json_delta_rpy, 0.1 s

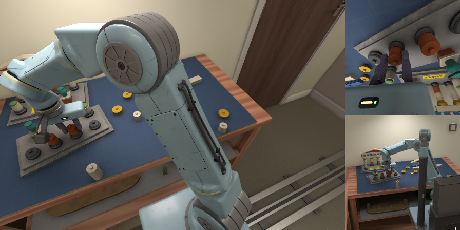R 437 346 71, 0 0 -100, 0 100 0, 31. Base. Camera 12 155 505, 61 -25 -75, -39 -92 0

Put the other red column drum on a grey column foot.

{"arm": {"grip": 0.59}}
